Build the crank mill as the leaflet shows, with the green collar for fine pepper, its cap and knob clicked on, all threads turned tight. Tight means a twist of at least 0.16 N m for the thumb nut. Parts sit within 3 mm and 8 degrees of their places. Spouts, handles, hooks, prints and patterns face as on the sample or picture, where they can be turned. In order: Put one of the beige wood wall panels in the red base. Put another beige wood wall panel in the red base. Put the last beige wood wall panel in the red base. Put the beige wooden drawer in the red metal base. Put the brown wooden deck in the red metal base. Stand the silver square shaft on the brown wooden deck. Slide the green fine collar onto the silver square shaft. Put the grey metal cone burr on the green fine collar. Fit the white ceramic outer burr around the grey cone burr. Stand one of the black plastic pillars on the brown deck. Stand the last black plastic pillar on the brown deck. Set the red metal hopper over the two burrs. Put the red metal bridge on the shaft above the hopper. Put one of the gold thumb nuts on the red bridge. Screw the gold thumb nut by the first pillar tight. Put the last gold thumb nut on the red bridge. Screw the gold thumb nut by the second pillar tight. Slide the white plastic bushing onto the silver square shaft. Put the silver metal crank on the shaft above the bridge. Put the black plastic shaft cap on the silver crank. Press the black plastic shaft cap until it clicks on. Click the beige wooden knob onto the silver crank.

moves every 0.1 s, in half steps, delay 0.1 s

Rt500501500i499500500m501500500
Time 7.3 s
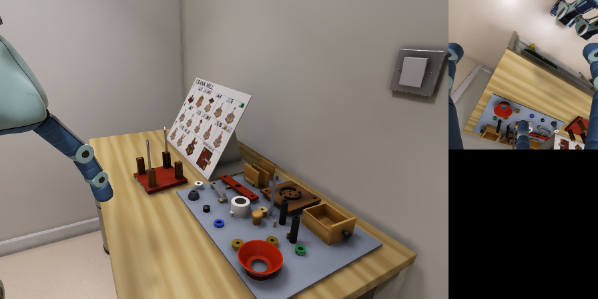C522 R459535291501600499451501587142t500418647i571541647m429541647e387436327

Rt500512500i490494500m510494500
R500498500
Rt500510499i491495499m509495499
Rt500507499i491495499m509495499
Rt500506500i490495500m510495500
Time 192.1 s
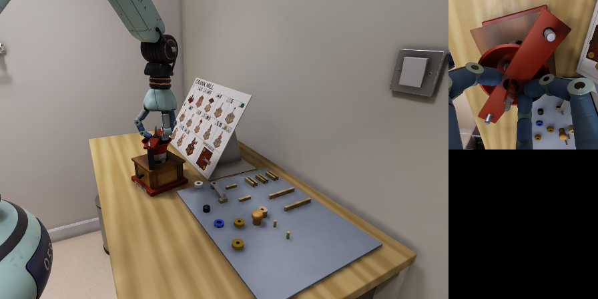C522 R455569436497600495600503499019t500465634i507506633m493506632e427446384

Rt500490511i520510501m480511502
Rt500495508i520510502m481510502
Rt500501501m484508502
Rt500503496i508503500
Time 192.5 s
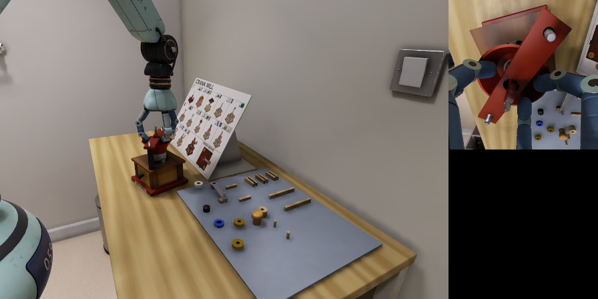C522 R455569436497600495600503499047t500456645i521514634m479514634e427446384

Rt500508490i503501500m497501500
Rt500507491i501500500m499500500
hold
R500498500
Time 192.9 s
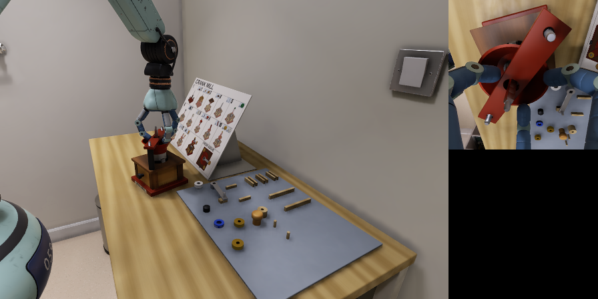C522 R455569436497600495600503499052t500465637i528517634m472517634e427446384

R500492500t500501500
R500482500
R500470500t500501499
R500464500t500501499
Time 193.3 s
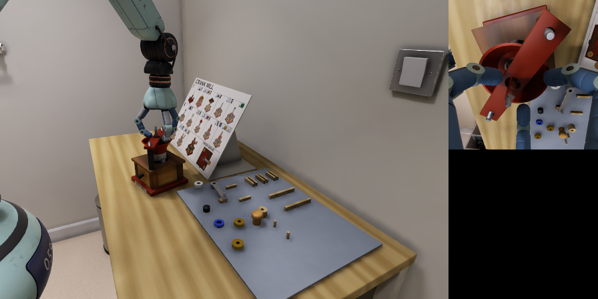C522 R455567436497600495600503499051t500466635i529517634m471517634e426445383

R500468500
R500476500
R500486500
hold
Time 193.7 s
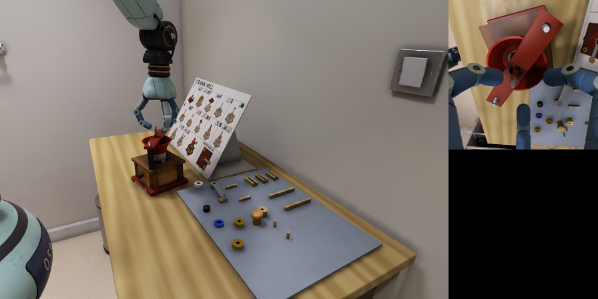C522 R455560436497600495600503499050t500467634i529517634m471517634e424442380

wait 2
Rt500498502i502501502m498501502
Rt500487509i511506509m489506509
Rt500470514i526515514m474515514
Rt500459510i536520510m464520510
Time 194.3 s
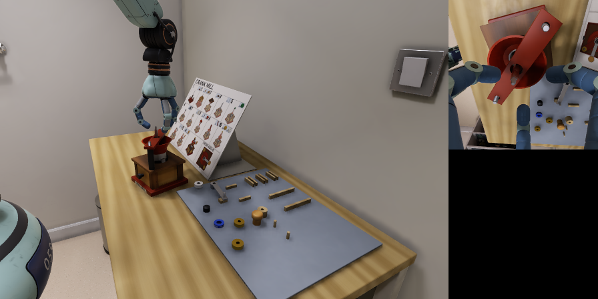C522 R455560436497600495600503499065t500459640i535521640m465520640e424442379

Rt500469504i531518503m469518503
Rt500479499
hold
hold
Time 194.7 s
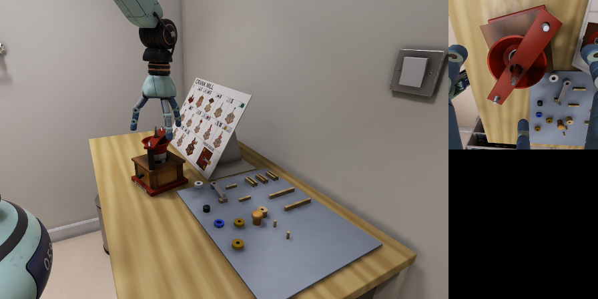C522 R455560436497600495600503499142t500420647i570540647m430540647e424442379

Ri501500500
R500492500t500513500i490494500m510494500
R500476500
R506458492502498499500i490494500m510494500
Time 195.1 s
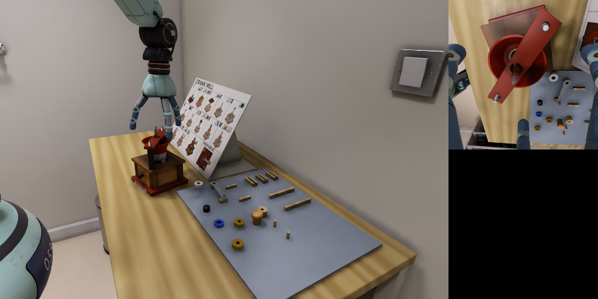C522 R455558436497600495600503499135t500425648i565538647m435538647e424442379

R517440479502496499500t500506499i491495499m509495499
R531450456500490500500t500505500i490494500m510494500
R552478432500482500500t500505500i490494500m510494500
R563506420502478499500t500506500i489494500m510494500
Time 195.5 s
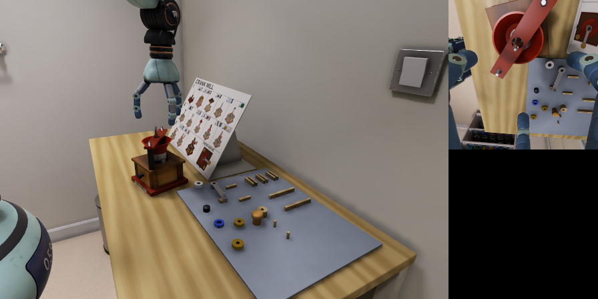C522 R460548429498600496600502505110t500434647i553531647m447531647e422437372

R566520415502478499500t500507500i490494500m510494500
R562530416500478500500t500508500i490494500m510494500
R560536419499478498500t500509500i490494500m510494500
R561540421501478498500t500509500i490494500m510494500
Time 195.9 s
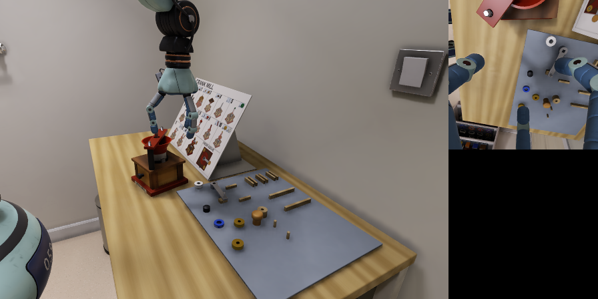C522 R474553411498600497598502521086t500443647i541524647m459524647e426436365

R561542421501478498500t500509500i490494500m510494500
R561544421502478499500t500509500i489494500m511494500
R561544423502478499500t500511500i489494500m511494500
R561546423501478498500t500512500i491495500m509495500
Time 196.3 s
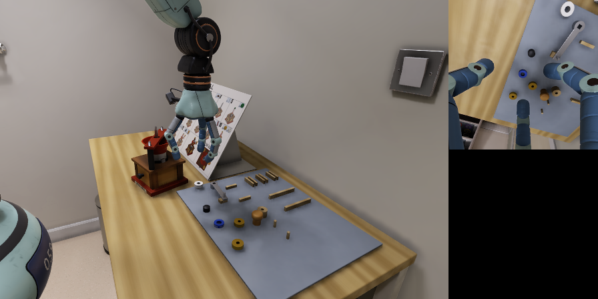C522 R487562393499600499593501537060t500454647i529517647m471517647e434438361

R558548424501478498500t500512500i495497500m505497500
R558552424500478500500t500513500i497498500m503498500
R558554426500478500500t500502499i497498499m503498499
R553558431501478498500t500504498i493496497m507496497
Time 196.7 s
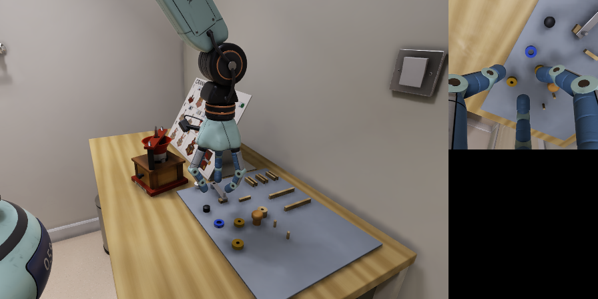C522 R500573376499600500585501552039t500470647i522513647m477513647e446443357

R549562437501480498500t500502499i498499499m502499499
R537564452501484498500t500507499i496498499m504498499
R522564473t500509499i494496498m506496498
R509552489t500507498i493496497m507496497
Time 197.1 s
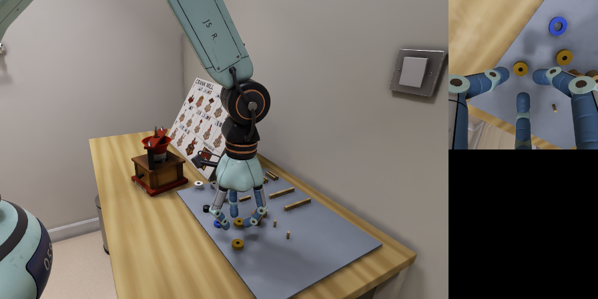C522 R509587364500600501578499563029t500474645i518510645m482511645e458452352

R501536498498500501500t500499502i505503502m495503502
R500520500t500496502
hold
hold
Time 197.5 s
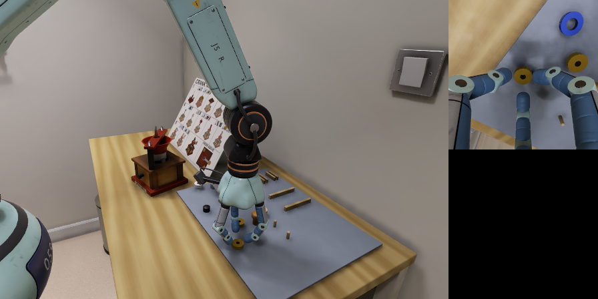C522 R510594363500600500577500563031t500475646i520511646m480512646e464458353

R498500501
hold
R500506500
R502518499
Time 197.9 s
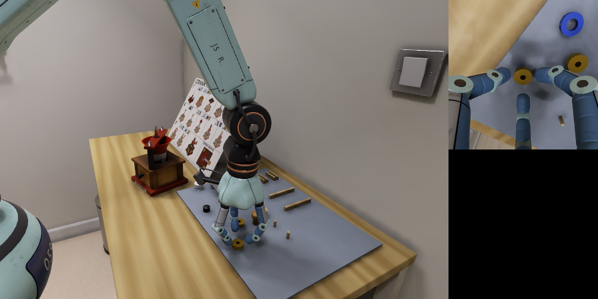C522 R509594363500600500577500563034t500474647i522512647m478513647e464458353

R502526499
R500524500
R500514500
hold
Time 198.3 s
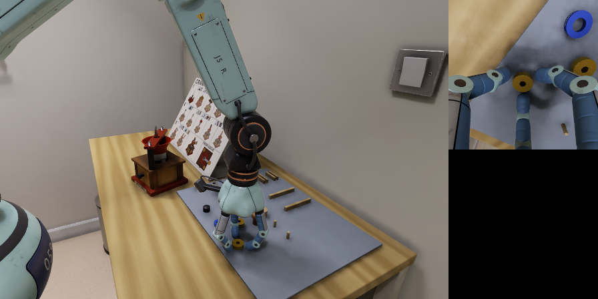C522 R510599363500600500577500563035t500474647i522512647m478513647e466461354

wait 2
Rt500505500i496497500m504497500
R500502500
Rt500505500i495497500m505497500
Rt500505500i495498500m505498500
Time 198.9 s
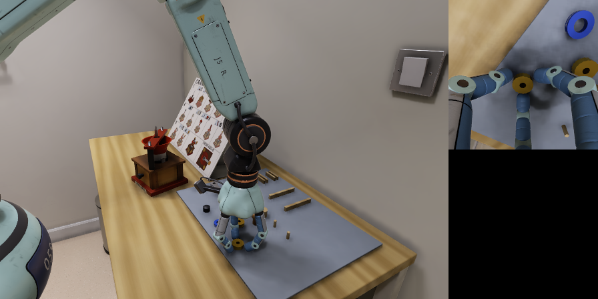C522 R510599363500600500577500563028t500478647i519511647m481511647e466462354

Rt500505500i495498500m505498500
Rt500501500i499500500m501500500
Rt500505497i493496496m507496496
Rt500509495i487492492m513492492
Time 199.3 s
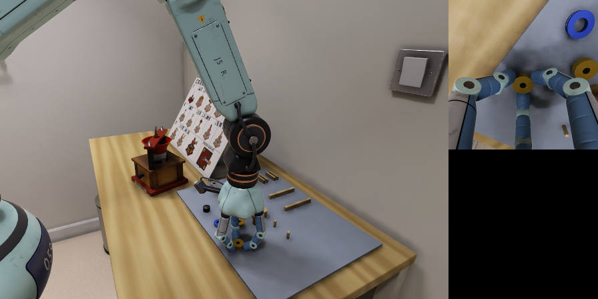C522 R510599363500600500577500563022t500481647i516510648m483510647e466461354

Rt500513494i483490490m517490490
Ri485490491
Rm515491492
hold
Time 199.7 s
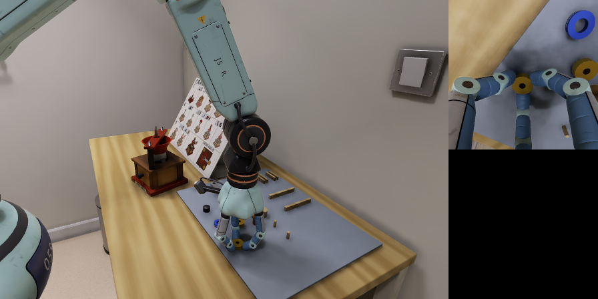C522 R510599363500600500577500563019t500482646i515509646m485509646e466462354

hold
R498484501
R493468504500498500500
R480452518500490500500
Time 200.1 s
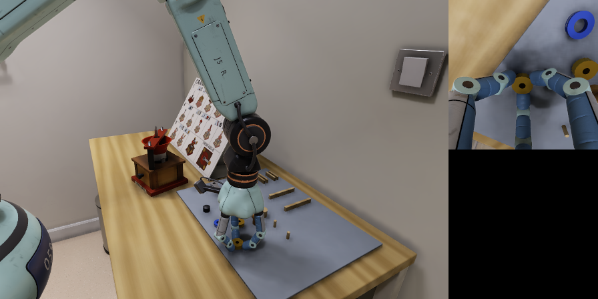C522 R510598363500600500577500563019t500482646i515508646m485509646e466461354

R467442532500480500500
R452438544500472500500
R444440553500468500500
R439444557501466502500
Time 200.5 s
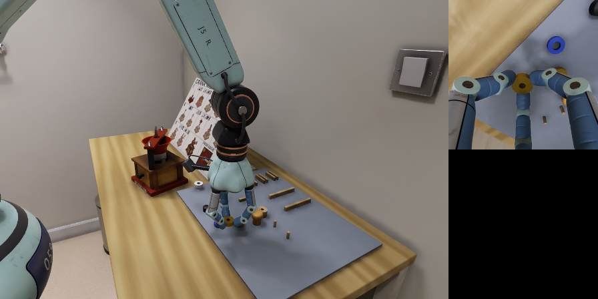C522 R503586370500600500568500573019t500482646i515508646m485509646e456451355

R436446560501466502500
R436448561501464502500
R434452562501464502500
R432454563501466502500
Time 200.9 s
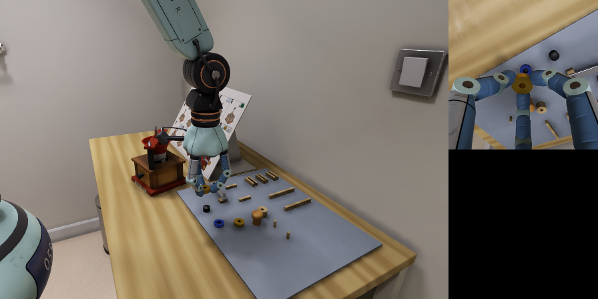C522 R489574383500600500547500588019t500482646i515508646m485509646e443442359

R432454563501466502500
R433456564499466502500t500513494m514490492
R433456564499464502500
R433460564501464502500
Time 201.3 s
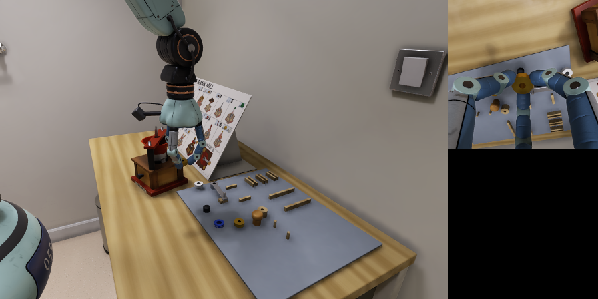C522 R475565396500600499523501597019t500482646i515508646m485509646e430436361

R431462565501466502500
R433468564501468502500
R436476561501470502500
R448492550501476502500
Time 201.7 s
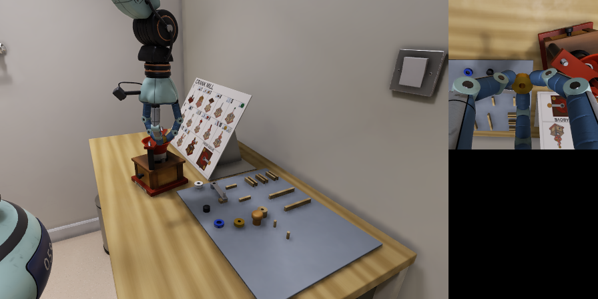C522 R460556411500600498497502600019t500482646i515508646m485508646e421433362

R459504538500484500500i486490492m514490492
R475514523
R491516511502498501500
R499512502
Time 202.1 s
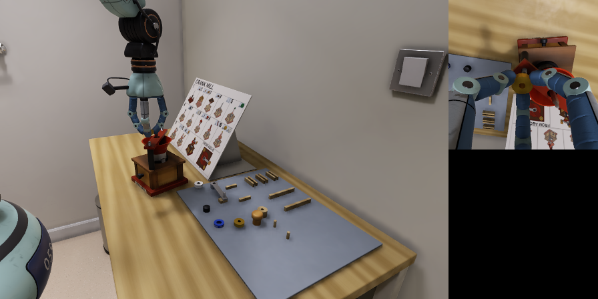C522 R451556419500600498484502599019t500482646i515508646m485508646e418434366

R500504500
hold
hold
R500502500
R502506499498500501500
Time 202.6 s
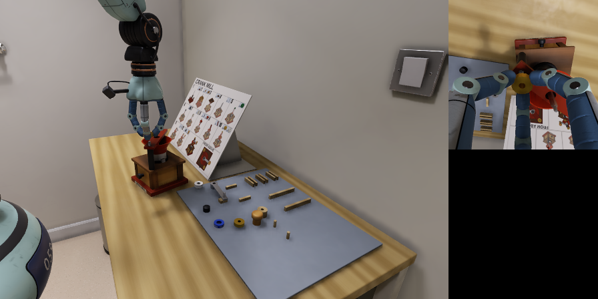C522 R450558420499600499484501599019t500482646i515508646m485508646e419434367

R501510498498500499500
R499512498
R500512500
R500510500
